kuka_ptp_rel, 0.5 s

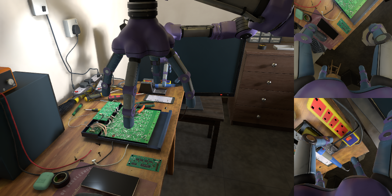R joints 9 51 76 91 -109 -133, 506 -619 55, 4 10 -99, -92 38 1, 92, tips 0 -56 179, 145 0 159, 0 56 179, -144 0 159. L joints 67 -23 39 43 -137 132, 737 -15 286, 0 0 -100, -47 -88 0, 195, tips 0 110 179, 110 0 179, 0 -110 179, -110 0 179. Camera 805 399 506, -15 -87 -48, -98 18 -3

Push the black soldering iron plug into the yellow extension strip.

R: PTP_REL {A1 0.32, A2 -2.44, A3 -3.02, A4 -3.67, A5 2.73, A6 -3.37}
R: GRIP(91.8)
L: PTP_REL {A1 0.03, A2 0.00, A3 -0.06, A4 -0.02, A5 0.05, A6 -0.03}
